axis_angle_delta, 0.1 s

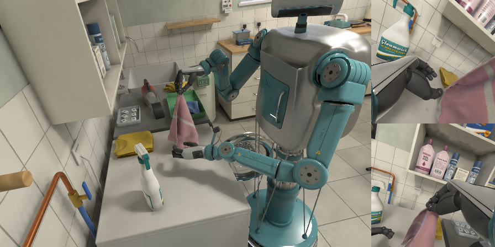R 496 -91 1162, 53 36 -77, 85 -22 48, 0, tips 13 44 124, 22 48 125, 3 49 127. L 534 8 953, 35 -90 -26, -93 -37 0, 35, tips 15 -23 124, 21 -72 125, 4 -74 125. Base. Camera 584 782 1555, -9 -84 -53, -98 17 -10

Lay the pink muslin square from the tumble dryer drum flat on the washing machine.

right position: 0.0 0.0 0.0; thumb: 0.6 3.0 -1.6; index: -0.4 -2.1 -1.1; middle: 0.1 -1.3 -0.9
left position: 0.0 -1.0 0.0; rotation: -0.12 -0.06 0.99 5.0; gripper: 2.8; thumb: 0.0 -0.3 0.0; index: 0.0 0.5 0.0; middle: 0.0 0.6 0.0
